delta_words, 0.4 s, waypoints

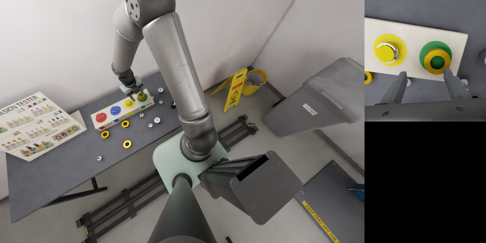R -274 640 425, 0 100 0, 70 0 71, 60. Base. Camera 754, 0 93 37, 100 0 0

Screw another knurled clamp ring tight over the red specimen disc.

R left 19 near 90 ccw 32 B500500500
